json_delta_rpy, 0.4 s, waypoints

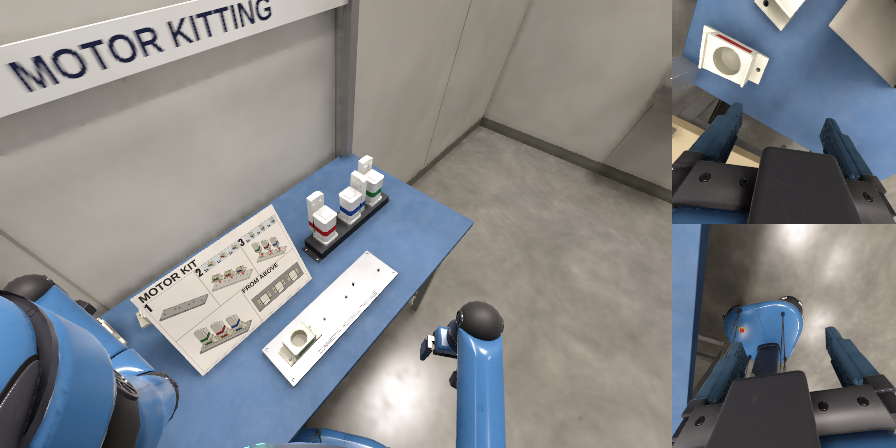R 369 -204 150, 0 0 -100, 0 -100 0, 94. L 245 644 166, -5 3 -100, -12 -99 -2, 94. Base. Camera 106 15 916, 63 12 -77, 19 -98 0

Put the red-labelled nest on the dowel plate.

{"right": {"position": {"x": -0.1, "y": 0.0, "z": 0.0}}, "left": {"position": {"x": 30.0, "y": 102.4, "z": -2.5}, "rotation": {"roll": -1.1, "pitch": 3.3, "yaw": -15.6}}, "base": {"forward": 0.1, "left": 0.0, "turn_left": 0.0}}
